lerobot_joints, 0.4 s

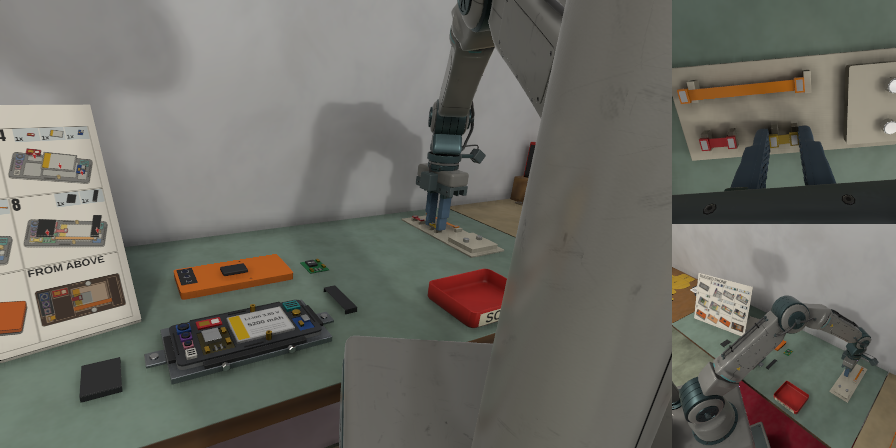R joints -11 53 -14 77 14 52 54, 678 21 25, -1 -1 -100, -87 -49 1, 25. Torso joints 482. Base. Camera -197 232 325, 94 1 -34, 3 -100 5
{"j1.pos": -10.6, "j2.pos": 53.1, "j3.pos": -14.2, "j4.pos": 76.8, "j5.pos": 13.7, "j6.pos": 52.2, "j7.pos": 54.4, "grip.pos": 23, "t1.pos": 481.8, "forward.pos": 0.0, "left.pos": 0.0, "turn_left.pos": 0.0}

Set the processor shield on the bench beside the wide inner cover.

{"j1.pos": -10.6, "j2.pos": 53.0, "j3.pos": -14.3, "j4.pos": 76.7, "j5.pos": 13.7, "j6.pos": 52.3, "j7.pos": 54.8, "grip.pos": 32, "t1.pos": 481.8, "forward.pos": 0.0, "left.pos": 0.0, "turn_left.pos": 0.0}
